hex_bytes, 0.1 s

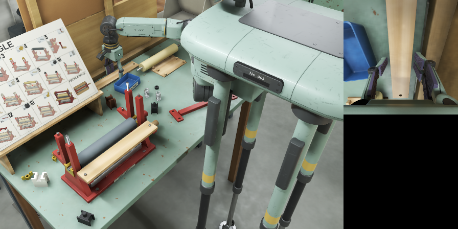R -267 909 1291, 0 100 0, -76 0 65, 65. Base. Camera 928, 0 67 74, 100 0 0

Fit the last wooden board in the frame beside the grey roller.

800800800800800800C9D800800800
